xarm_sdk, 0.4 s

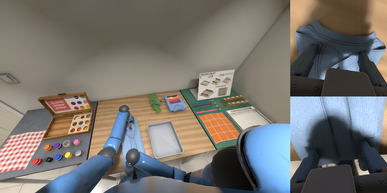R 233 30 18, 0 0 -100, 11 -99 0, 90. L 549 66 17, 0 1 -100, 11 -99 -1, 90. Base. Camera 107 -14 845, 67 -12 -74, -18 -98 0
right.set_servo_cartesian([232.7, 29.8, 17.7, 179.8, -0.2, 6.4])
right.set_gripper_position(811)
left.set_servo_cartesian([549.2, 65.7, 16.7, -179.7, -0.3, 6.1])
left.set_gripper_position(812)
base.move(0.0, 0.0, 0.0)

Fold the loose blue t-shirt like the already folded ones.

right.set_servo_cartesian([228.5, 24.8, 15.5, 180.3, -0.1, 1.3])
left.set_servo_cartesian([547.2, 35.4, 14.2, -179.6, 0.2, 1.3])
